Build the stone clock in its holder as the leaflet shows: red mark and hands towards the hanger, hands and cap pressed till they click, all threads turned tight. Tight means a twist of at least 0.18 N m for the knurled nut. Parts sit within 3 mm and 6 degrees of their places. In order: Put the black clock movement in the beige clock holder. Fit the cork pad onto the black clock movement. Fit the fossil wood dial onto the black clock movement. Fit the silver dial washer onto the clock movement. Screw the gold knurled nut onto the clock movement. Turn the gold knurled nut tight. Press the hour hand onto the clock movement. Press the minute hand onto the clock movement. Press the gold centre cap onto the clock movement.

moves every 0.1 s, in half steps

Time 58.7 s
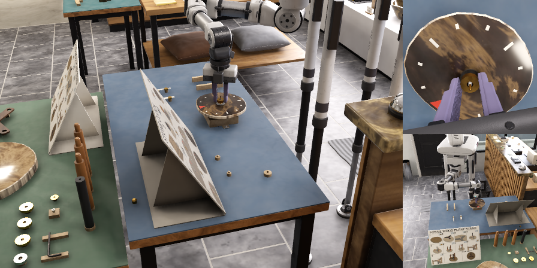C532 R511689610500600500597500477025e490630698

R500504500
hold
hold
R500500500500546500500
R500500500500594500500
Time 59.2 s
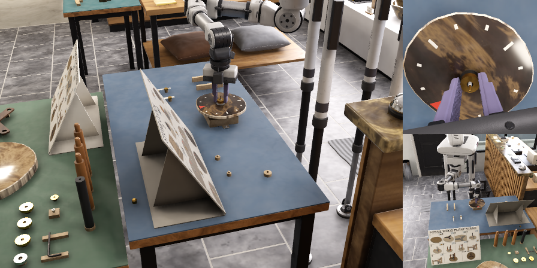C532 R511690610500600500595500469025e490630698

R500502500502620501500
R500502500502622501500
R500502500502622501500
R500502500502622501500
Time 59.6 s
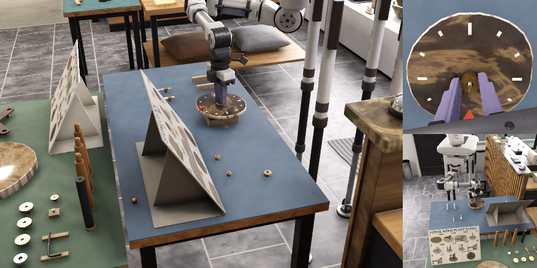C532 R511690610500600500540500409025e491627698

R500502500502622501500e500494500
R499502502502622501500
R499502502502622501500
R499502502502622501500
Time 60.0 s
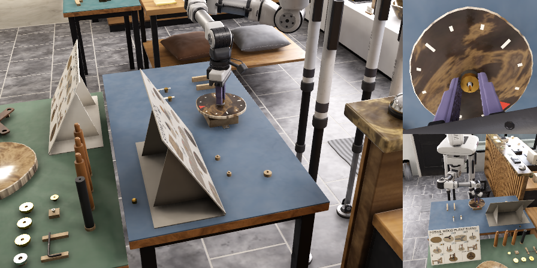C532 R511690610500600499459500409025e491625698

R499502502502622501500
R499502502502622501500
R499502502503622500500
R500502503503622500500
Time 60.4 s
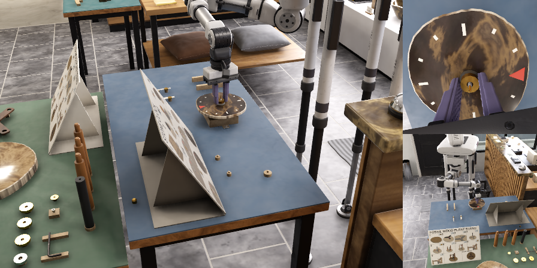C532 R511690610500600499408500460025e492621698

R500502503502622501500
R502502501502622501500
R502502501501622498500
R502502501500622500500e504482498
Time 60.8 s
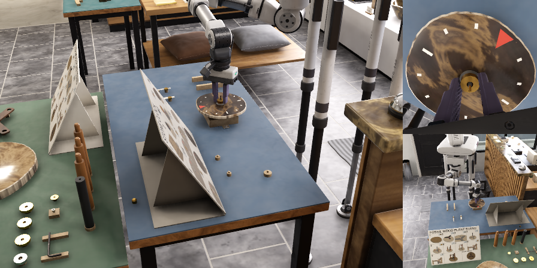C532 R511690610500600500414500551025e492616697

R502502501502622501500
R502502501503622500500
R500502500500622500500
R500502500500622500500
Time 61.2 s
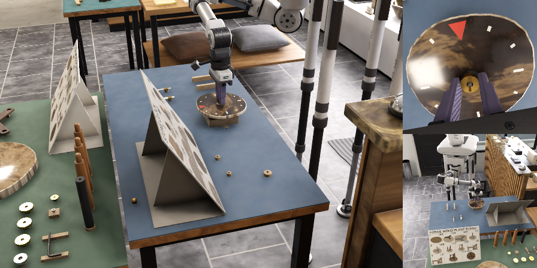C532 R511690610500600500471500596025e494612697

R500502500502622501500
R500502500502622501500e497508498
R500502500502622501500e494518501
R500502500500614500512
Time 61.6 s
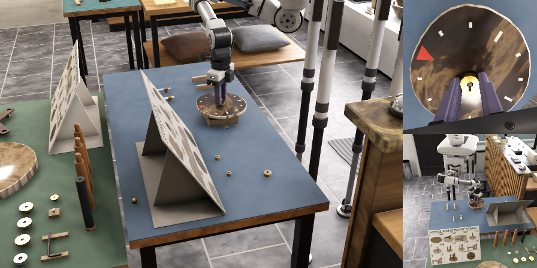C532 R511690610500600500560500580025e494611696

R500502500500574500500
R500502500501520498500
R498502499501454498500
R498502499500404500500
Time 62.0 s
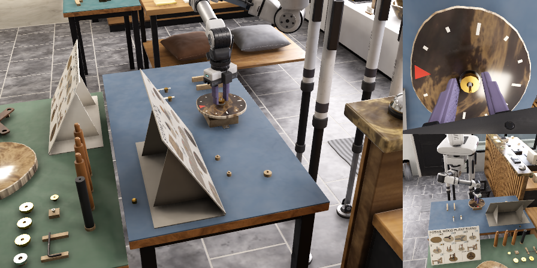C532 R511690610500600500575500566037e494610696

R500500500500376500500
R500498500500372500500
R500498500498372499500
R500500500498372499500
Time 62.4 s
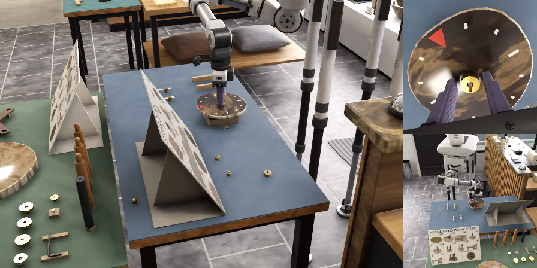C532 R511690610500600500499500600037e493615697

R500502500500372500500
R501500498500372500500
R501500498500372500500e494526501
R500500500500372500500
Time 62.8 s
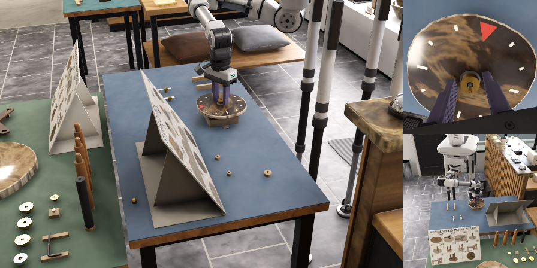C532 R511690610500600500430500571037e492620697

R500500500501372498500
R500500500501372498500
R500500500498372499500
R500500500498372499500
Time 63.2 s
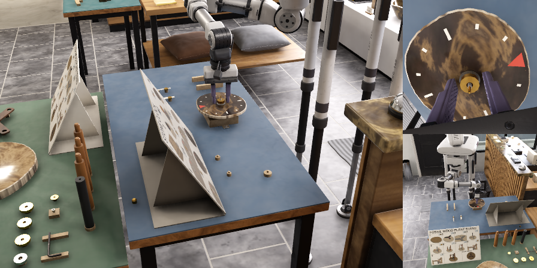C532 R511690610500600500402500480037e491623697

R500500500498372499500
R500500500500372500500
R500500500500372500500
R500500500500372500500
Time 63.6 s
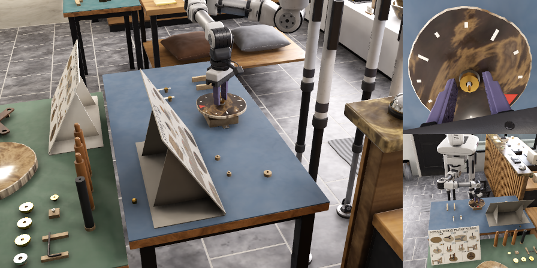C532 R511690610500600500453500412037e491626698

R500500500501372498500e497524498
R500500500501372498500
R500500500500372500500
R500502500498372499500
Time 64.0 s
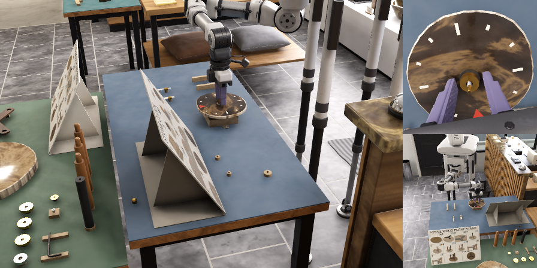C532 R511690610500600500539500408037e490630698

R500500500498372499500
R500500500501372498500
R500500500500372500500
R500500500500380500476
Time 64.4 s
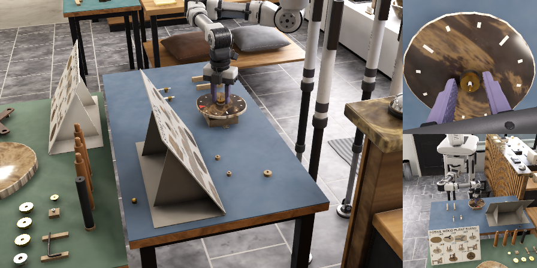C532 R511690610500600500596500471037e490632698

R500500500500420500500
R500500500500466500500
hold
hold
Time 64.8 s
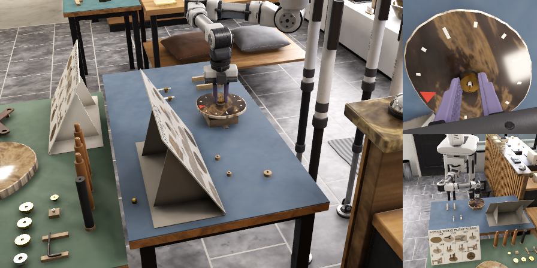C532 R511690610500600500600500507024e490633698

hold
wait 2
R500500500500550500500
R500500500500598500500
R500500500500626500500e501492498
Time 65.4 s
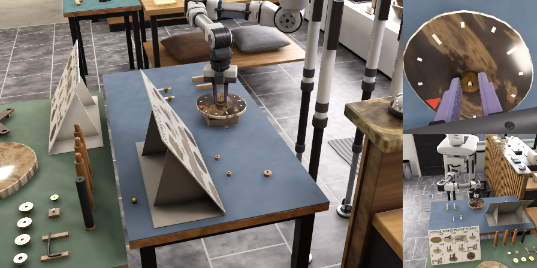C532 R511690610500600500597500475024e490632698

R500500500502628501500
R500500500502628501500
R500500500502628501500
R500500500502628501500e500492500
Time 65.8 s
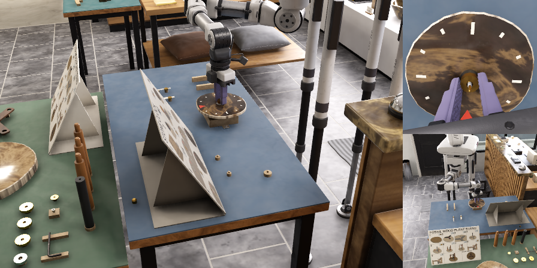C532 R511690610500600500543500410024e490629698

R500500500502630501500
R500500500502630501500
R500502500502628501500
R500502500502628501500
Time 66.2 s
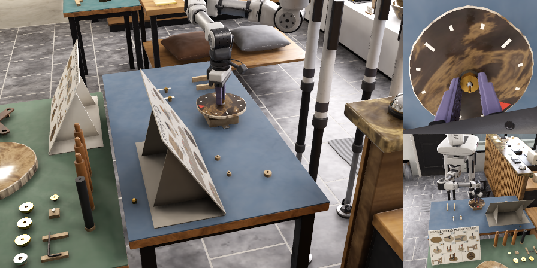C532 R511690610500600500457500410024e491627698

R500500500500628500500
R500500500500628500500e502492501
R500500500502628501500
R500500500502630501500
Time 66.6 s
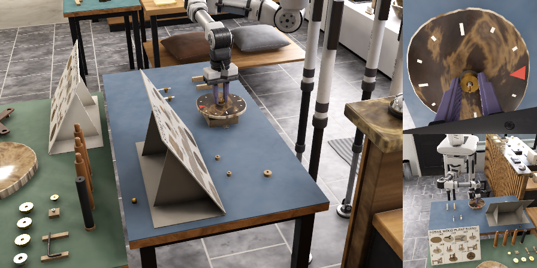C532 R511690610500600500403500476024e491625698

R500500500502630501500
R498500499499628502500
R498500499500628503500
R498500499500628503500e502484497
